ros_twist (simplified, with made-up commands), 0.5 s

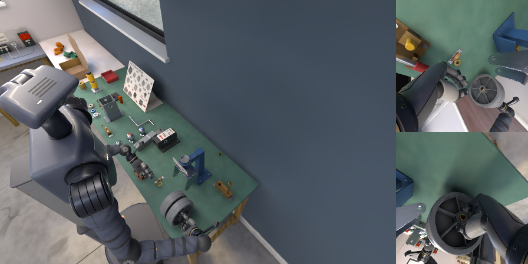R 327 -245 92, -14 99 -3, 1 -3 -100, 13, tips 13 31 123, 14 73 125, 7 45 62, -10 43 56, -22 42 51. L 260 45 114, 17 -99 0, -26 -5 97, 3, tips 15 -38 125, 24 -56 125, 6 -56 125, -10 -40 66, -21 -39 60. Base. Camera 235 -603 1178, 32 57 -76, 86 -50 -2

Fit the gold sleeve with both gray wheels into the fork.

right_twist: {linear: {x: -0.021, y: 0.105, z: -0.017}, angular: {x: 0.25, y: 0.04, z: 0.01}}
right_gripper: {position: 0.001}
right_thumb: {thumb_x: 0.000, thumb_y: -0.004, thumb_z: 0.004}
right_index: {index_x: 0.001, index_y: -0.003, index_z: -0.004}
right_middle: {middle_x: 0.000, middle_y: 0.000, middle_z: 0.000}
right_ring: {ring_x: 0.000, ring_y: 0.000, ring_z: 0.000}
right_little: {little_x: 0.000, little_y: 0.000, little_z: 0.000}
left_twist: {linear: {x: 0.000, y: 0.000, z: 0.000}, angular: {x: 0.00, y: 0.00, z: 0.00}}
left_gripper: {position: 0.004}
left_thumb: {thumb_x: 0.000, thumb_y: 0.000, thumb_z: 0.000}
left_index: {index_x: 0.000, index_y: 0.000, index_z: 0.000}
left_middle: {middle_x: 0.000, middle_y: 0.000, middle_z: 0.000}
left_ring: {ring_x: 0.000, ring_y: 0.000, ring_z: 0.000}
left_little: {little_x: 0.000, little_y: 0.000, little_z: 0.000}
cmd_vel: {linear: {x: 0.000, y: 0.000}, angular: {z: 0.000}}
